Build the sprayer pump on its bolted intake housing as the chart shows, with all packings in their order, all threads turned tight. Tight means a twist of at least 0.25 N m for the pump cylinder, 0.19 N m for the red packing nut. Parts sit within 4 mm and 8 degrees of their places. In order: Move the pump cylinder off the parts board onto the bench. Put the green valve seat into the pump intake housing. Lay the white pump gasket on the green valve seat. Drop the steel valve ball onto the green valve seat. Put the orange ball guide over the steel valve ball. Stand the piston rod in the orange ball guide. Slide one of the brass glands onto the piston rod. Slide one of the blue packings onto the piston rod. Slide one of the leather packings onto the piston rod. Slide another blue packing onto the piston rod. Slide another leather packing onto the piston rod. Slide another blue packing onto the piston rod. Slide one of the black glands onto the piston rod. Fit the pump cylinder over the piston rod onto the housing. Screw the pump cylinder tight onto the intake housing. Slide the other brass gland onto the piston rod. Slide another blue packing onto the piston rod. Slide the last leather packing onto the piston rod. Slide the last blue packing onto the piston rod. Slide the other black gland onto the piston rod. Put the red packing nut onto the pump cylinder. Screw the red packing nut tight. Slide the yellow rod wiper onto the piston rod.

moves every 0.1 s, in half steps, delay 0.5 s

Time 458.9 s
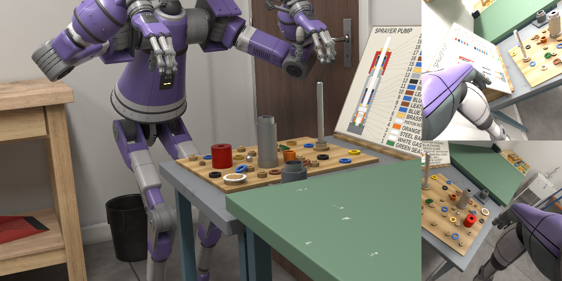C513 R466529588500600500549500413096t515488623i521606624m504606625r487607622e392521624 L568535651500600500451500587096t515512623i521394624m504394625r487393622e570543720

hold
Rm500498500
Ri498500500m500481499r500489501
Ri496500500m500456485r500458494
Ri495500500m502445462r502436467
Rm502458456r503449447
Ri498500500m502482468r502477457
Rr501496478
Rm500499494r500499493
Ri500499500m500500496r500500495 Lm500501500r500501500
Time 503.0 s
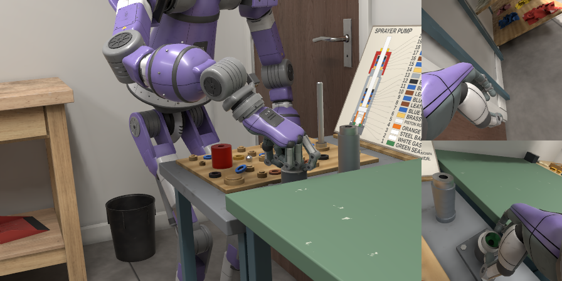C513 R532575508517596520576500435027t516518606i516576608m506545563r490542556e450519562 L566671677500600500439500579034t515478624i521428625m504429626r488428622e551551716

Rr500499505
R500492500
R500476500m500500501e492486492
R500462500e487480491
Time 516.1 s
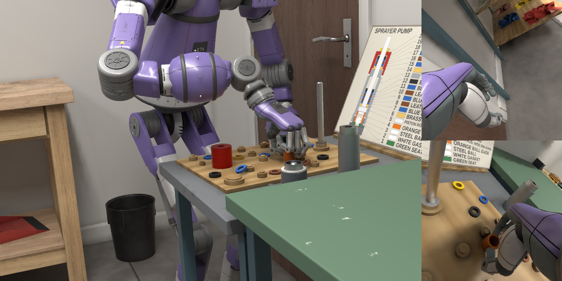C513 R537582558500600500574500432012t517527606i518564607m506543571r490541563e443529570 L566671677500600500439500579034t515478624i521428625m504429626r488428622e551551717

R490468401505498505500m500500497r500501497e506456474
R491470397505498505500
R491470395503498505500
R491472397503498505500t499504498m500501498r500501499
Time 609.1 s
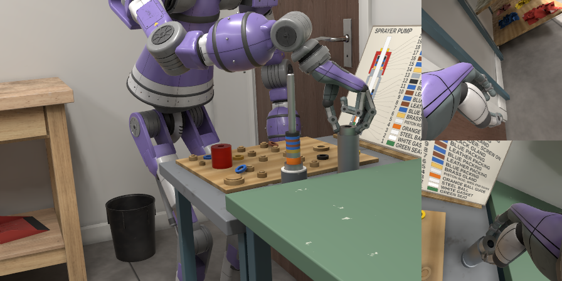C513 R563557525500600500598500482027t516527624i524569625m506568625r490540560e475515564 L566671677500600500439500579034t515478624i521428625m504429626r488428622e551551717

R475414457t502530488r500501499
R475414459
R475414459500502500500
R477414458
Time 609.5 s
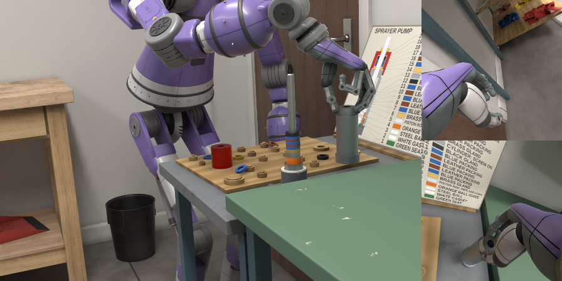C513 R560542520500600500598500481027t516527624i524569625m506568625r490541557e475509562 L566671677500600500439500579034t515478624i521428625m504429626r488428622e551551717

R477416458500502500500
R475414459
R470418460
R462418462498502500500
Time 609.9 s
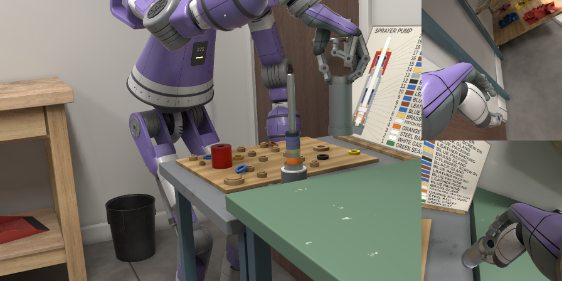C513 R555525511500600500598500480026t515527624i524569625m506568625r490542556e476499558 L566671677500600500439500579034t515478624i521428625m504429626r488428622e551551717

R450430473
R436440483500502500500
R433458494e445498485
R436474501e438512484
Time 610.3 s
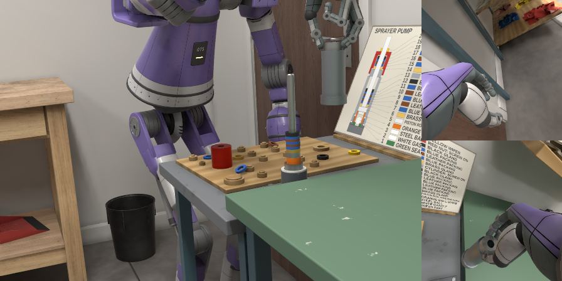C513 R550510503500600500598500479026t515527624i524569625m506568625r490542556e480484557 L566671677500600500439500579034t515478624i521428625m504429626r488428622e551551717

R454490505e452516489
R470494505
R487494505
hold
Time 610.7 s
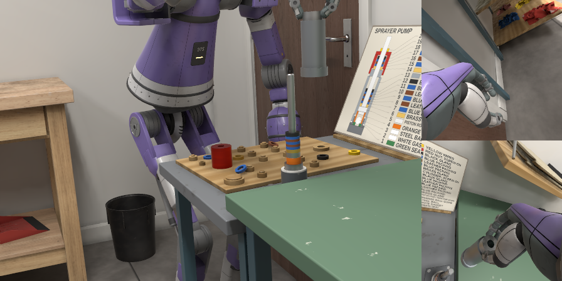C513 R538498499500600500598500478026t515527624i524569625m506568625r490542556e474478555 L566671677500600500439500579034t515478624i521428625m504429626r488428622e551551716

R499496502
hold
hold
R501494506
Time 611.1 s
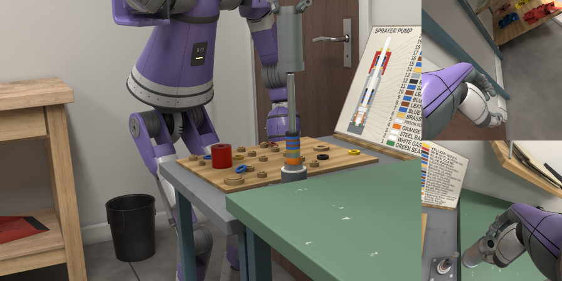C513 R531497500500600500598500478027t515527624i524569625m506568625r490542556e466481554 L566671677500600500439500579034t515478624i521428625m504429626r488428622e551551717

R502496516
R502496526
R504496534500500498500
R504506532
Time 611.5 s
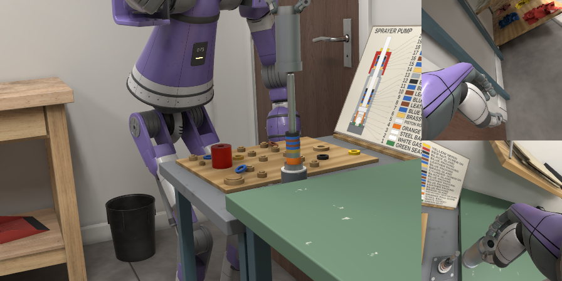C513 R531497500500600500598500478027t515527624i524569625m506568625r490542556e466481554 L566671677500600500439500579034t515478624i521428625m504429626r488428622e551551717

R505524528
R502542516
R501552506
R500558502
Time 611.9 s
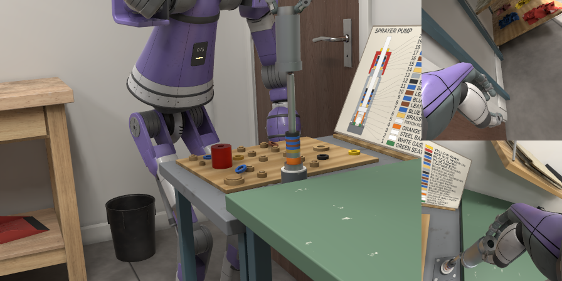C513 R532497505500600500598499478027t515527624i524569625m506568625r490542556e463485553 L566671677500600500439500579034t515478624i521428625m504429626r488428622e551551717

R500558500
R498558500
R498554500
R499542502
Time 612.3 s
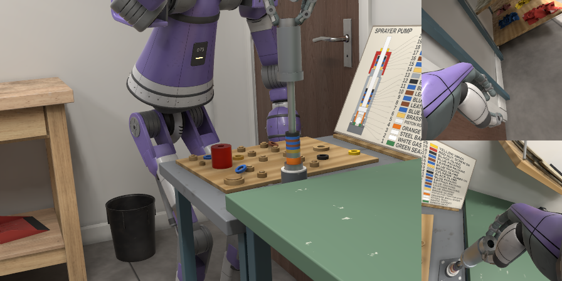C513 R532507508501600500598499478027t515527624i524569625m506568625r490542556e459492554 L566671677500600500439500579034t515478624i521428625m504429626r488428622e551551717

R500528502
R500512500
R500500500
hold
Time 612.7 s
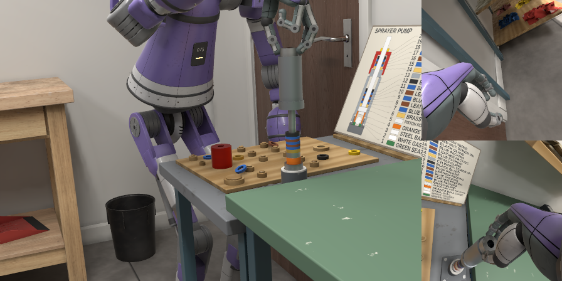C513 R532520508500600500598500478027t515527624i524569625m506568625r490542556e457499555 L566671677500600500439500579034t515478624i521428625m504429626r488428622e551551717

hold
hold
hold
R500496500
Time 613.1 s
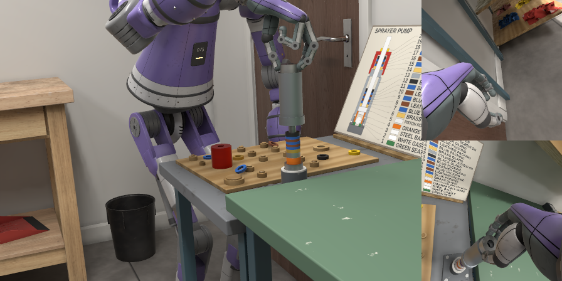C513 R532523508501600500598499478027t515527624i524569625m506568625r490542556e456502555 L566671677500600500439500579034t515478624i521428625m504429626r488428622e551551717

R500500500
R500504500
R500506502
R500506502
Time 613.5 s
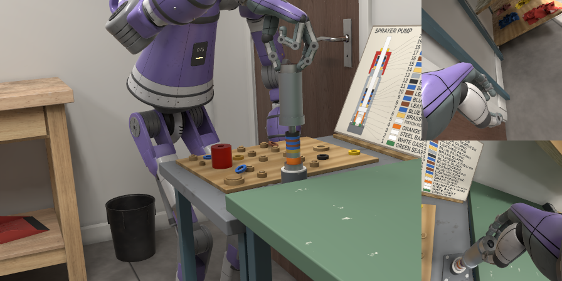C513 R532523508501600500598499478027t515527624i524569625m506568625r490542556e456502556 L566671677500600500439500579034t515478624i521428625m504429626r488428622e551551717

R500506500
R500506500
R500506500
R500508502
